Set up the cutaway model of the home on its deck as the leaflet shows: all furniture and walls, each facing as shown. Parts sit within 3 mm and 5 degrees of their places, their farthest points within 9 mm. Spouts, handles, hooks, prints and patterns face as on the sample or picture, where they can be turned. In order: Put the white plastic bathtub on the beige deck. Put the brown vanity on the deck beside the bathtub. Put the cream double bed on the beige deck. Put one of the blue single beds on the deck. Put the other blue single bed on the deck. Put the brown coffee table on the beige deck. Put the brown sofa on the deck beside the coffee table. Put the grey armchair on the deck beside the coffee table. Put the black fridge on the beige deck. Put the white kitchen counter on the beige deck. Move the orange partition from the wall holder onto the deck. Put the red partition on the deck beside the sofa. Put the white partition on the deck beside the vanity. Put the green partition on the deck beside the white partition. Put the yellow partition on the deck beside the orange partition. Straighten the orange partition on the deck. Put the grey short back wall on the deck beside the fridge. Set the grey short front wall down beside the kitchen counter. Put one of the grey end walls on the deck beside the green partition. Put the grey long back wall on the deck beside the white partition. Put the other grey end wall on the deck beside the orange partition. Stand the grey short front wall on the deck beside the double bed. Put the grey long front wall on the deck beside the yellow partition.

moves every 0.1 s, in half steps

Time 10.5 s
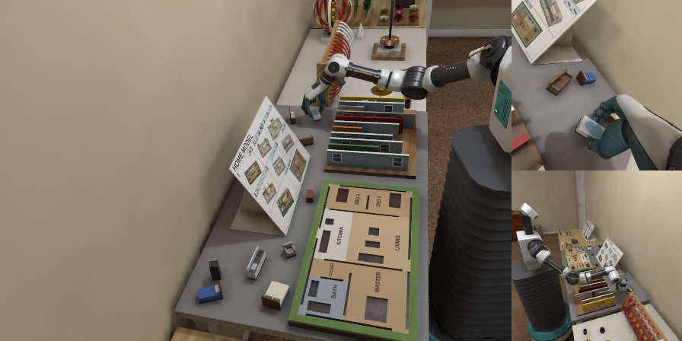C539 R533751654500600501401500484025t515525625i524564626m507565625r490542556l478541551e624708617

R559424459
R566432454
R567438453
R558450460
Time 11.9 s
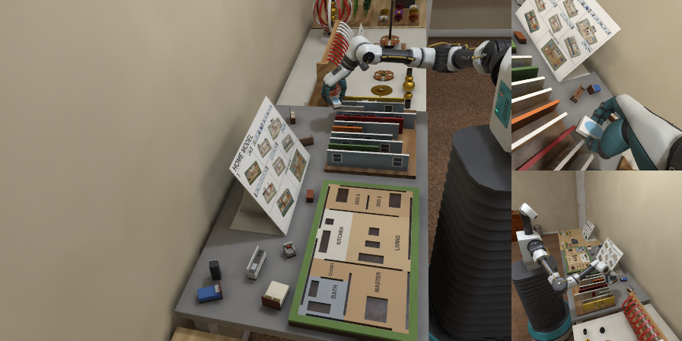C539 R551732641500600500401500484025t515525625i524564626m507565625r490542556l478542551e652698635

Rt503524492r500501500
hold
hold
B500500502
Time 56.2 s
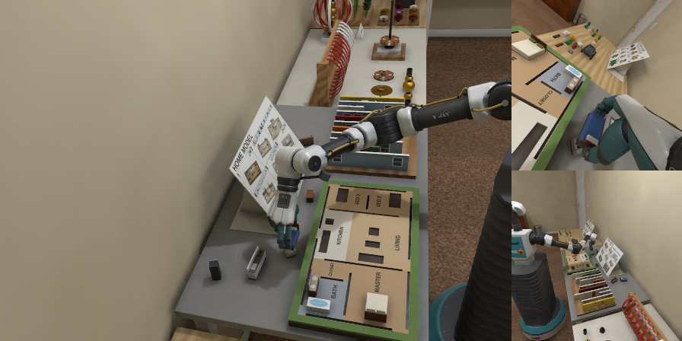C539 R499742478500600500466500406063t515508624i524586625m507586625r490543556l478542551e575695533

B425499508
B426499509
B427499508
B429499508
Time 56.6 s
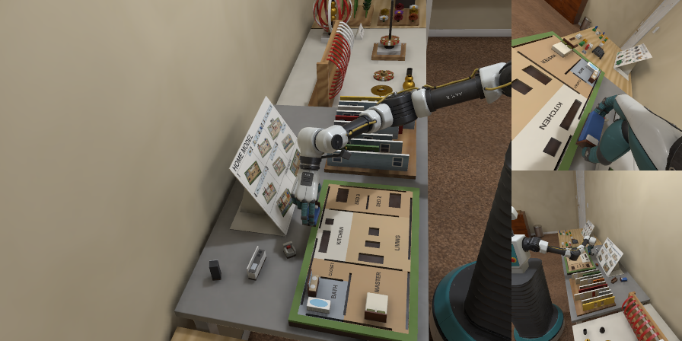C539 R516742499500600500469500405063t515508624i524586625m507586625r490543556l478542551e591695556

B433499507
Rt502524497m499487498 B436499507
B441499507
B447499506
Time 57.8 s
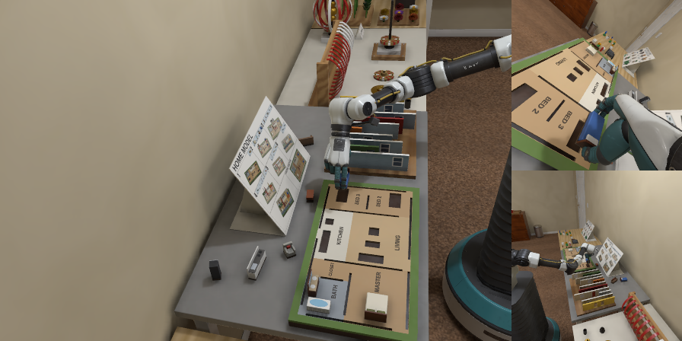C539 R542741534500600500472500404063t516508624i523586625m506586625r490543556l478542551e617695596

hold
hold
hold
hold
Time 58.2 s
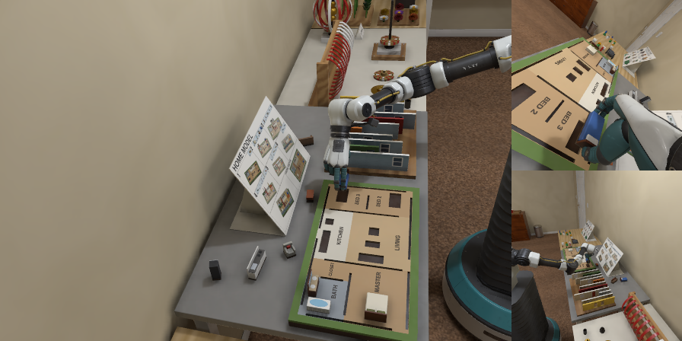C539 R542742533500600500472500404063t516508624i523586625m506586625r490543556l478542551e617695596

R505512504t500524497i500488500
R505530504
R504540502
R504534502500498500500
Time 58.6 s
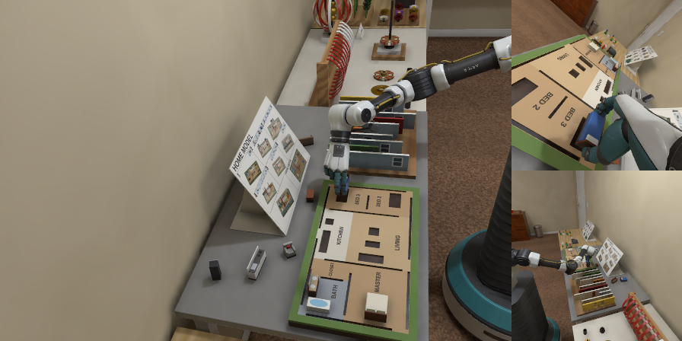C539 R542748534500600500472500404063t515508624i524586626m506586625r490543556l478542551e618698595

R504520502
hold
R504496499
hold
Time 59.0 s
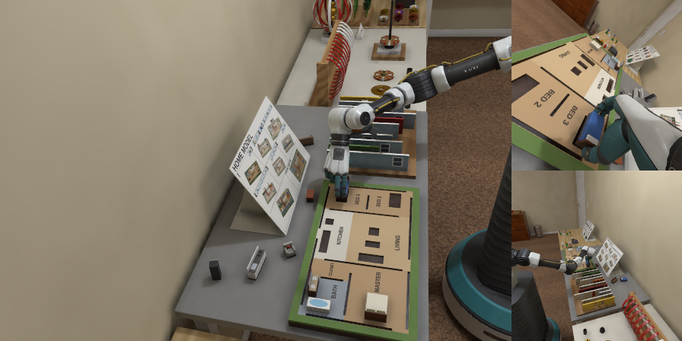C539 R543750534500600500473500404063t515508624i524586626m506586625r490543556l478542551e618699594

hold
R502506499502502499500
R501516497501502497500
R503518498501502497500
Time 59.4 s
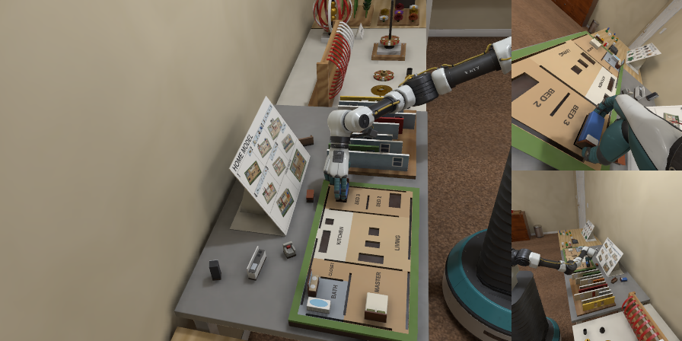C539 R542753533501600500472501404063t515508624i524586626m506586625r490543556l478542551e618701592

R504514499
R503510501
R503508501
R504504499
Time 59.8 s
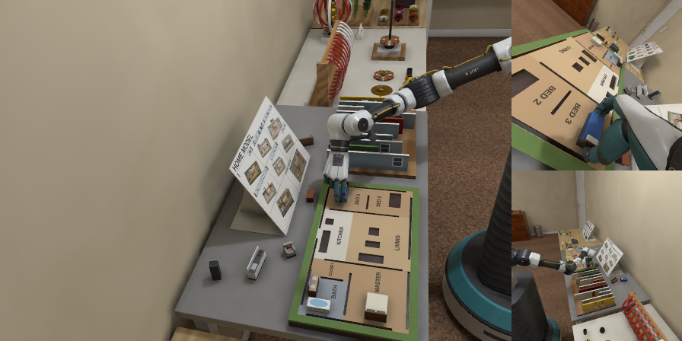C539 R542756533502600501472501404063t515508624i524586626m506586625r490543556l478542551e619702590

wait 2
Rt500512499i500494500m500493499
Rt501500500i500499500m500499500
Rt500498500i500502500m500502500
Rt500497500i500505500m500505500
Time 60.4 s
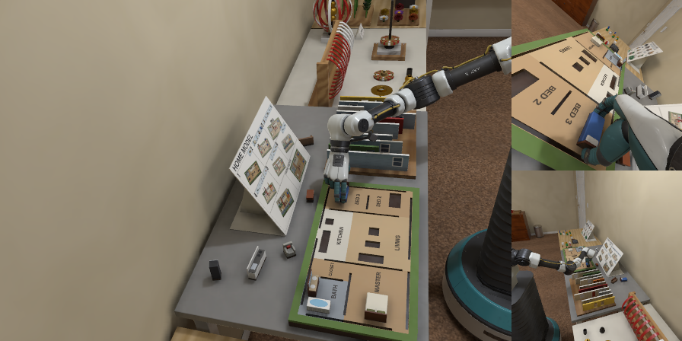C539 R542756533501600500472501404067t515505624i524587626m506587625r490543556l478542551e619702590

R504496502t500493500i500509500m500508500r500499502l500499501
R504494502i500506500r501497503l500500503
R504480502t500496500m500503500r500499505l500499504
R503462501r500499503
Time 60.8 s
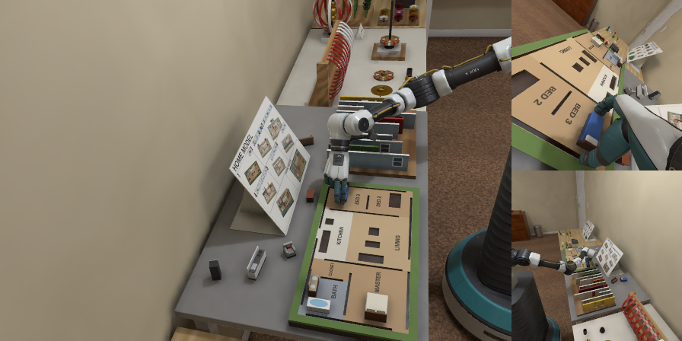C539 R542754533502600501472501404080t515499624i524594626m506594625r490541560l478541555e619702591

R503436501t500501500r500500502l501498504
R501416502t500501500r500500502
R499402506499498503500r500500502l501499503
R497394507r500500502
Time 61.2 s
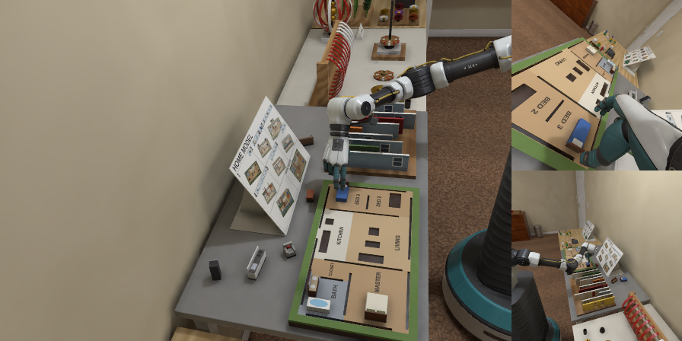C539 R542738534500600501473501404079t515500624i524594626m506594625r490541563l479539558e616695595

R496390508499496506500r500500502
R496392508r500500502l500500501
R497398507499498503500r500500502
R497402507499498503500
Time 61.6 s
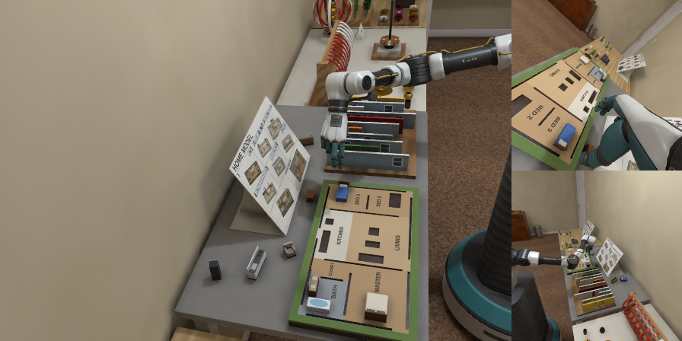C539 R540717535498600500474500403079t515500624i524594626m506594625r490541565l478539560e614686598

R499422506499498503500
R501444504499498503500
R501470502
hold
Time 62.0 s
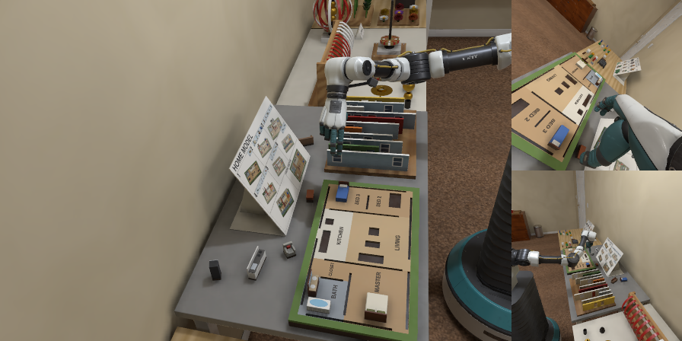C539 R539708536496600500475499403079t515500624i524594626m506594625r490541565l478539560e612682596

hold
hold
hold
B500498499
B499493495
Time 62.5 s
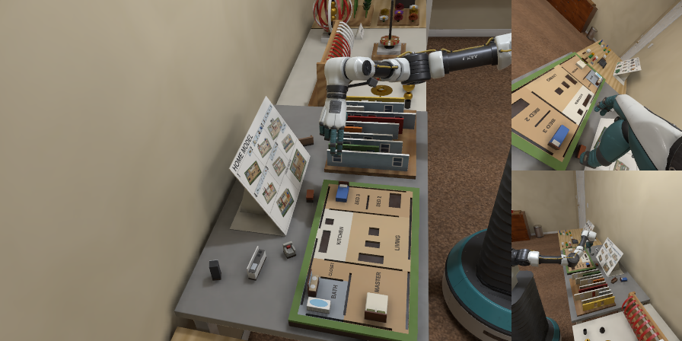C539 R539708536496600500475499403079t515500624i524594626m506594625r490541565l478539560e612683596

B498485489
B497477482
B496470477
B496464474
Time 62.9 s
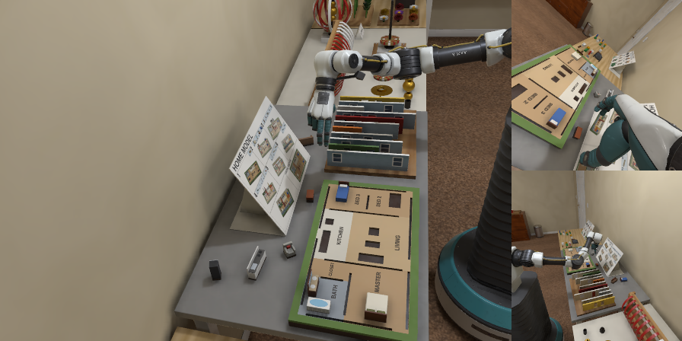C539 R530708553496600500470499405079t515500624i524594626m506594625r490541565l478539560e607683606

B495460470
B494458468
B493456467
B494457468
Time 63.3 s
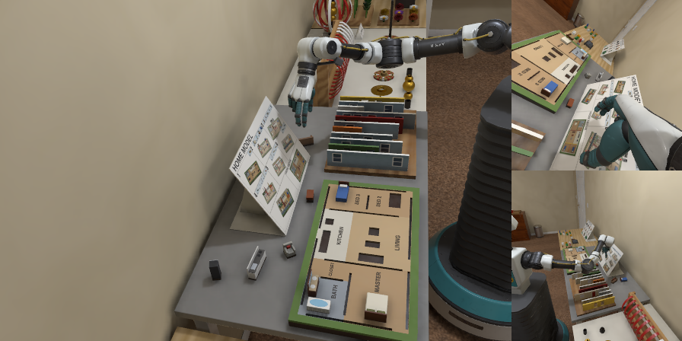C539 R517708584496600500461499408079t515500624i524594626m506594625r490541565l478539560e599683629

B494459469
B495462471
R508494497 B495466474
B496472479
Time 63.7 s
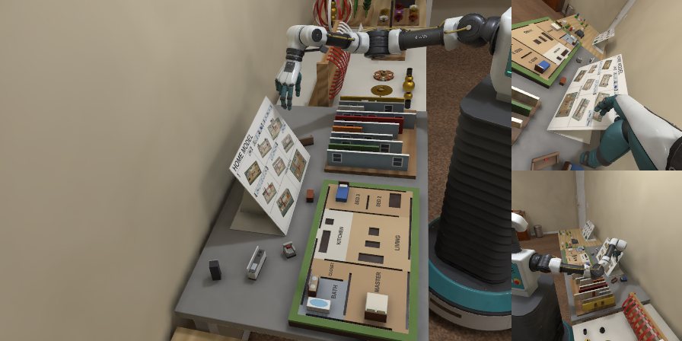C539 R508708611497600501454499411079t515500624i524594626m506594625r490541565l478539560e593683651

B497480485
B499487490
hold
hold
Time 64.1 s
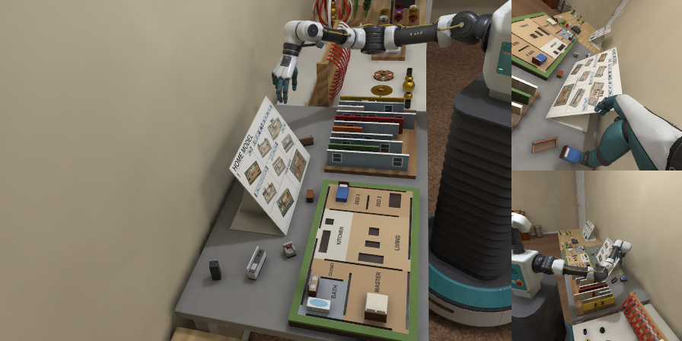C539 R506708620496600501452499412079t515500624i524594626m506594625r490541565l478539560e592682660

hold
hold
hold
hold
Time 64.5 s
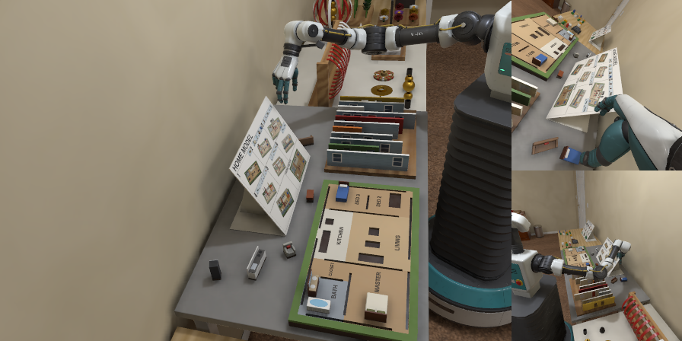C539 R506708619496600501452499412079t515500624i524594626m506594625r490541565l478539560e592682659

hold
hold
R503496501t500502500m500499500
R497504509501496504500t500505500i500496500m500495500
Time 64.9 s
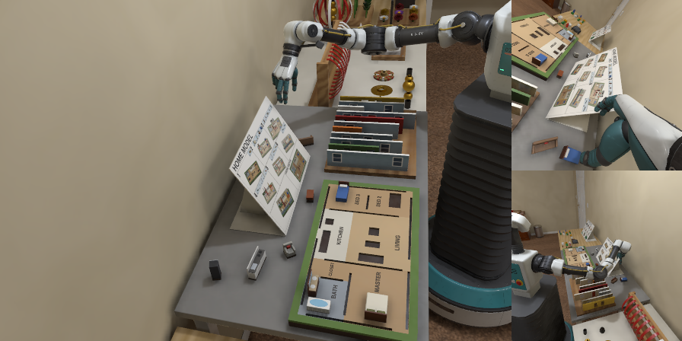C539 R506708619496600501452499412078t515501624i524594626m506593625r490541565l478539560e592683659

R490516521501492512500t500505500
R482536534501488516500t500505500i500496500m500495500
R478554542501486519500i500496500m500496500
R481576535500488517500t500501500i500501500m500499500
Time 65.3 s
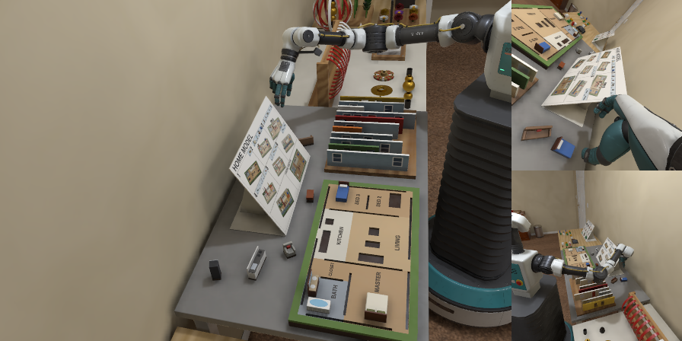C539 R501717626485599500460494408066t515506624i524588626m506587625r490541565l478539560e593682661

R487586524501492512500t500508500i500497500m500497500l500500499
R495594511502494506500t500501500i500498500m500499500l501500500
R501594502t500506500i500497500m500496500l501500499
R504592499t500497500m500501500l500500501
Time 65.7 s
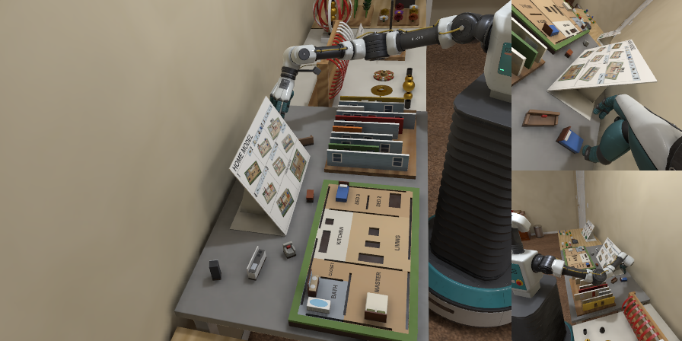C539 R499737629481598500464493407060t515511624i524586626m506584625r490541565l479539559e594689659

R504582499
R504566499
R504542499
R504520499
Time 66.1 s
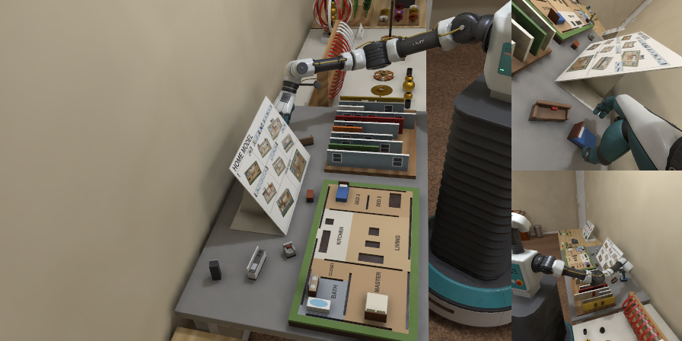C539 R499750629482598500463493407064t515508624i524586626m506586625r490541566l478539560e594696654

hold
hold
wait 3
R506494498
hold
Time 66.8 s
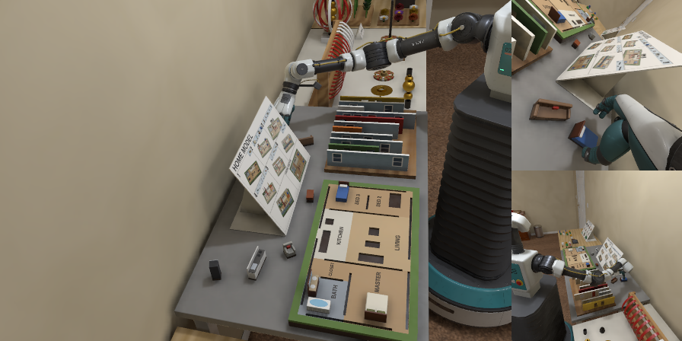C539 R499750629481598500463494407064t515508624i524586626m506586625r490541566l478539560e594696654

R506494501
hold
hold
hold
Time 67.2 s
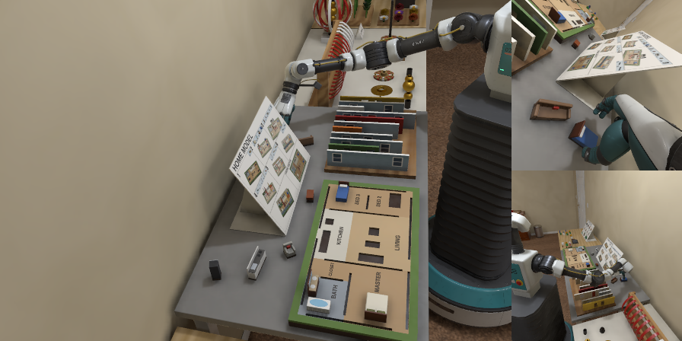C539 R499750629481598500463494407064t515507624i524586626m506586625r490541566l478539560e594696654

R503508498498500501500t500505500i500496500m500495500
R501522497
R502538496t500505500i500496500m500495500
R503542498t500504500i500495500m500495500
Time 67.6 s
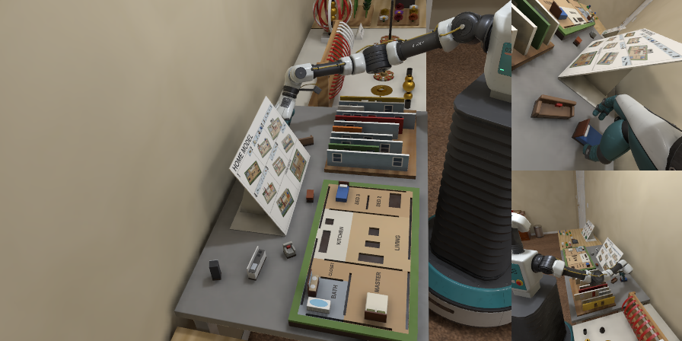C539 R499756629481598500464493407054t515512624i524582626m506581625r490541566l478539560e593698651

R504536499t500504500m500495500
R504524499t500504500i500495500m500495500
R504510499500502500500t500504500i500495500m500495500
Rt500504500i500494500m500495500
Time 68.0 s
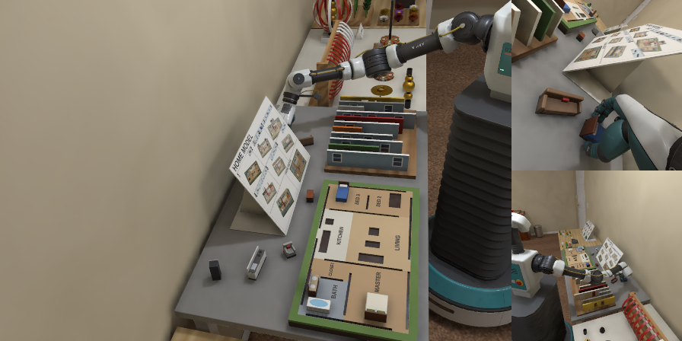C539 R498761629481598500463493407043t515517624i524575626m506574625r490541566l478539560e592699647

Rt500504500i500494500m500495500
Rt500504500i500494500m500495500
Rt500504500i500494500m500495500
Rt500504500i500493500m500495500
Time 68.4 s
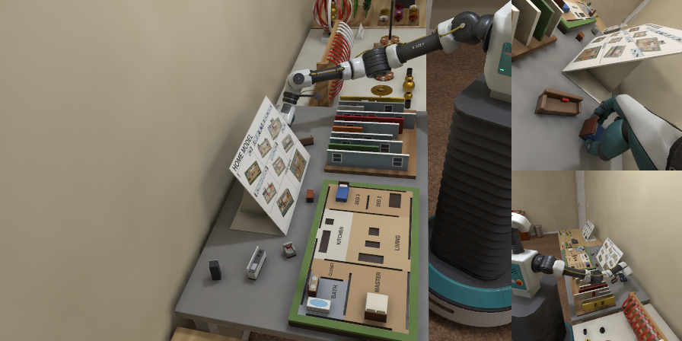C539 R498761629481598500463493408034t515520625i524568626m506569626r490541566l478539560e592699647

R507496500t500505499i499497499m500498499l501500499
Rt501514497i499494498m500495498r500500498l501500498
Rt502523494i499491497m500492496r500500497l501500497
R504484499t502524494i499489497m500490496
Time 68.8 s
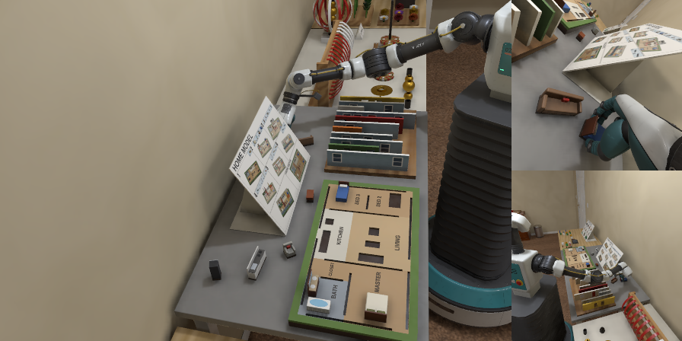C539 R499761629481598500463493408031t515522624i524568626m506568625r490541563l479539558e592700647

R504464499i498487496m500489496r500500497l501500497
R504434499r500500497
R507408500t502524494l500500498
R507392500r500500497l500500498
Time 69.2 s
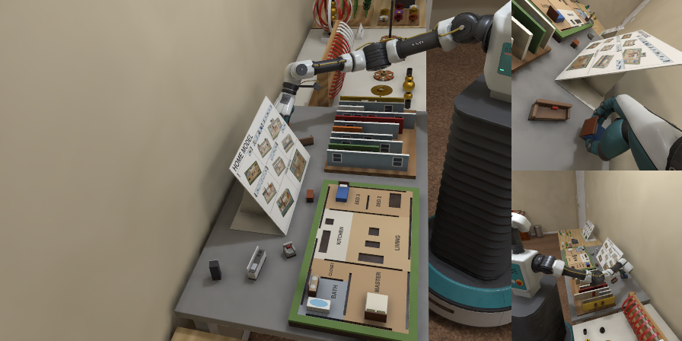C539 R499748629481598500463493408031t515522624i524567625m507568625r490540560l479539555e594696653

R507384500500498500500
R516388491500492500500i499488497r500501497l500501498
R533396477500484500500
R553420464500474500500
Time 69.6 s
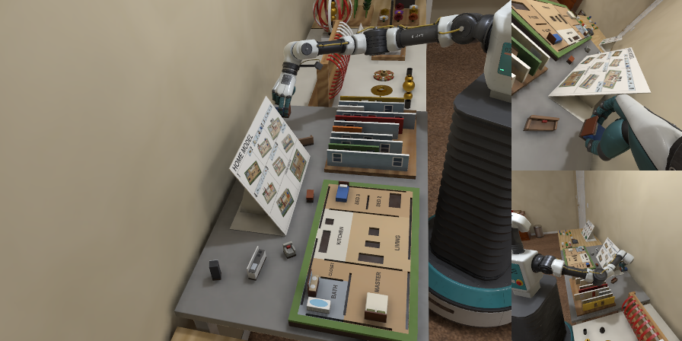C539 R502727626481598499470493405031t515522624i524567625m507568625r491541557l479540553e595686662

R565450453498468501500t503524493r499501499l500501499
R571476448498462501500
R574492446500460500500
R573496444500460500500r500501499l500501499
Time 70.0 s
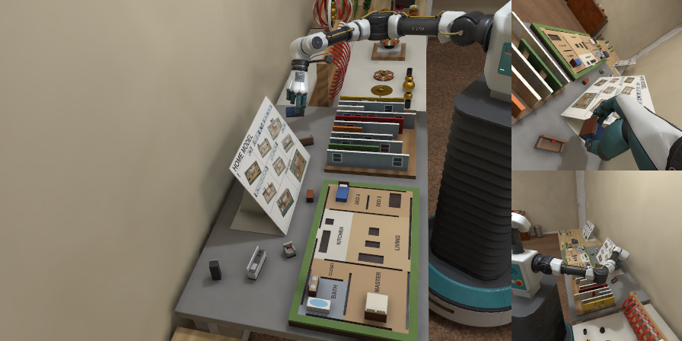C539 R516723615482598494496493400031t516522624i524568626m507568625r490542557l478541552e597673670

R573498444499462498500
R572496445499462498500
R573496447500462500500
R573496444498460501500
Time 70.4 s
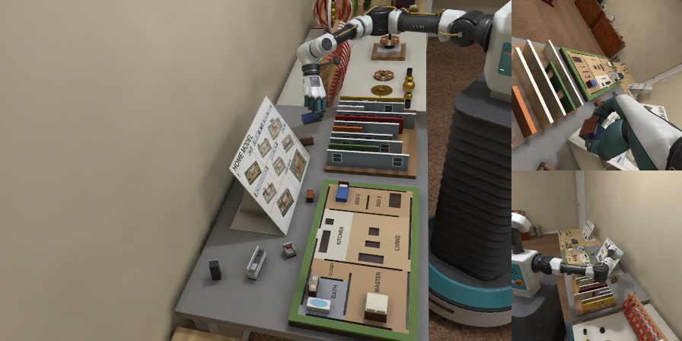C539 R530723603484598490523494403031t516522624i524568626m507568625r490543556l478542551e598668671

R572496445498462501500
R572498445499462498500
R570498447500462500500
R569506445500462500500
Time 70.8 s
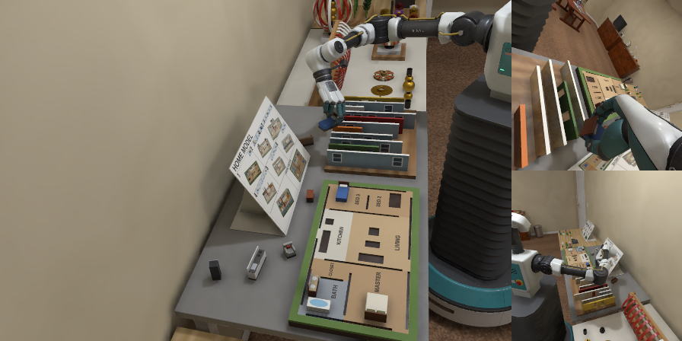C539 R544723592487598485548493413031t516522624i524568626m507568625r490543556l478542551e597676669

R567520449500464500500
R554534458500470500500
R532540476500482500500
R516532489
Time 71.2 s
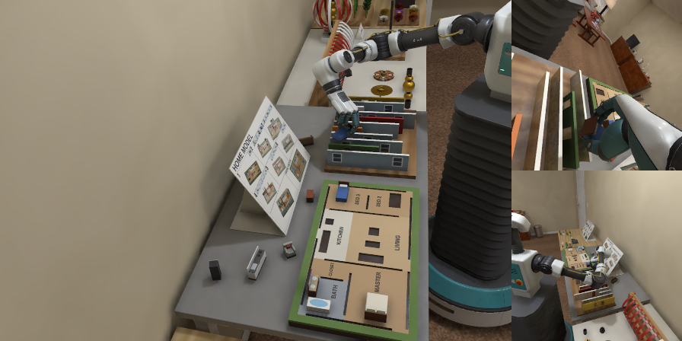C539 R553731585490598483563493423031t516522624i524568626m507568625r490543556l478542551e598691663

R507514495
R503502498500500500500
hold
R503496501
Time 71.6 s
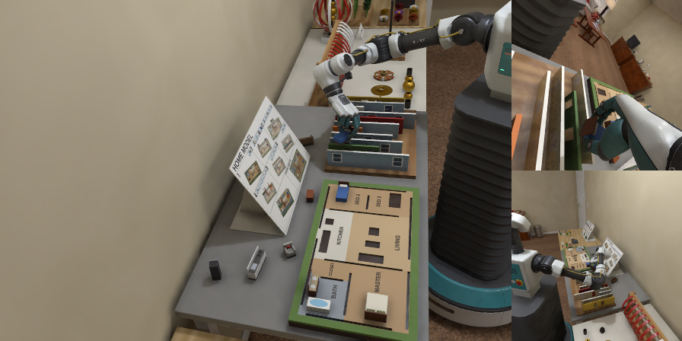C539 R554732584491598483563493423031t516522624i524568626m507568625r490543556l478542551e598694662

hold
hold
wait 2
R500498500
hold
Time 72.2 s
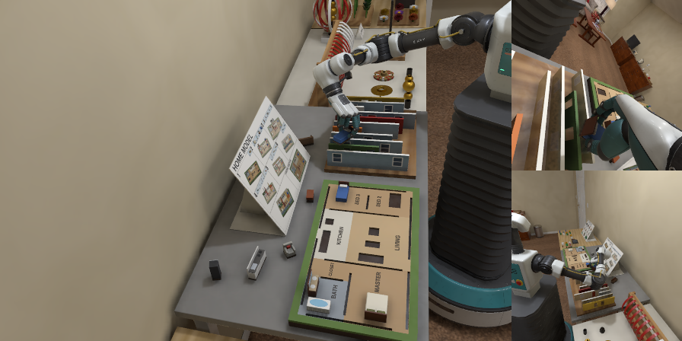C539 R554732584491598483563493423031t516522624i524568626m507568625r490543556l478542551e598693662

hold
R502496499
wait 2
B501501505
B503506518
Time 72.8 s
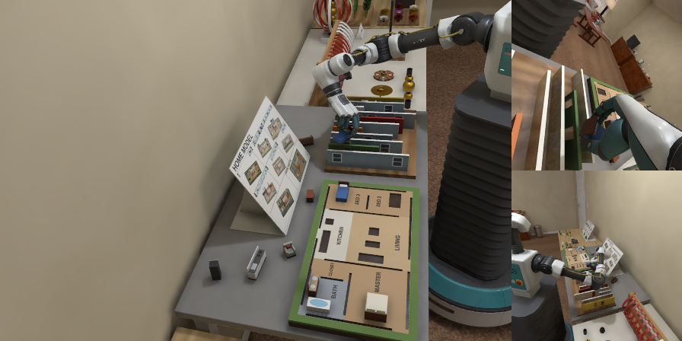C539 R553732584491598483563493423031t516522624i524568626m507568625r490543556l478542551e598694662

B506511536
B509516551
B511519561
B511520562
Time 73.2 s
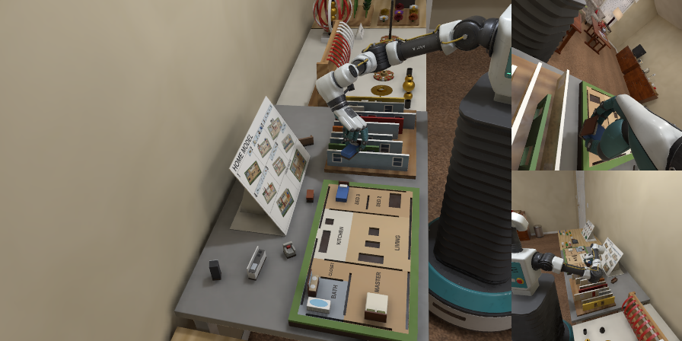C539 R558732558493598482573493432031t516522624i524568626m507568625r490543556l478542551e591694641

B509517554
B507513541
B504507523
hold
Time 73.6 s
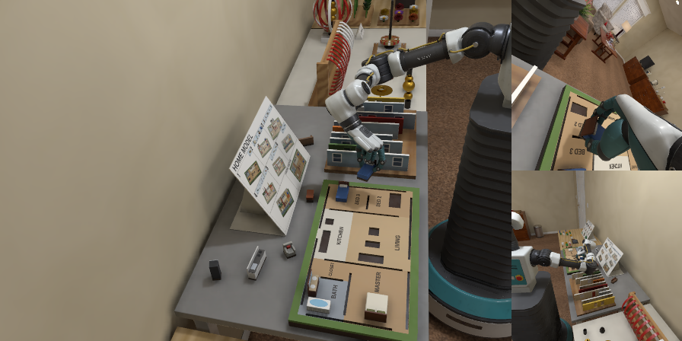C539 R564732534495598482581493442031t516522624i524568626m507568625r490543556l478542551e587693622

hold
hold
hold
hold
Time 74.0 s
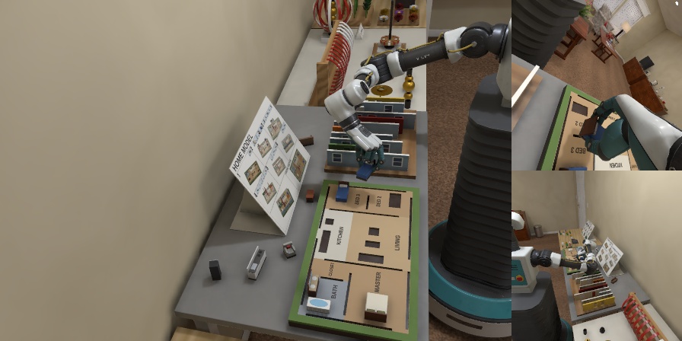C539 R564732535495598481581493442031t516522624i524568626m507568625r490543556l478542551e587694622

R519504492500492500500
R534516486500484500500
R555532477500474500500
R569540469501468502500
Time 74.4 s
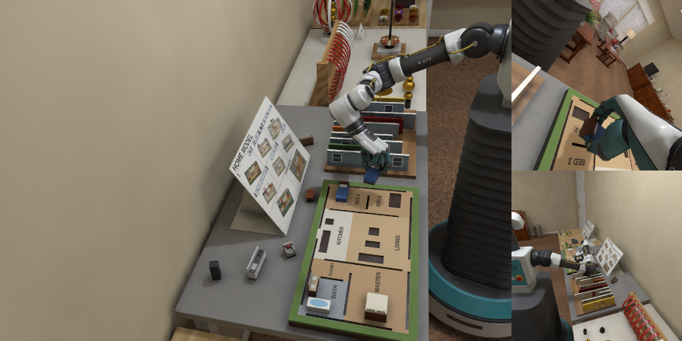C539 R570736532497598481587493450031t516522624i524568626m507568625r490543556l478542551e589701617

R577550466501464502500
R575554468501466502500
R556552476502474499500
R534540486500484500500
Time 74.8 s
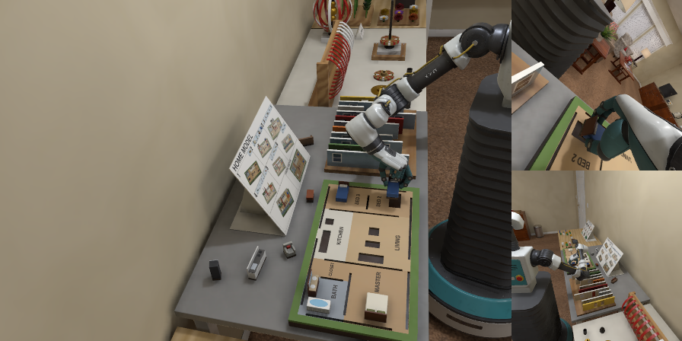C539 R584747526501598481595493471031t516522624i524568626m507568625r490543556l478542551e598719604

R514522495
hold
R501498502
hold
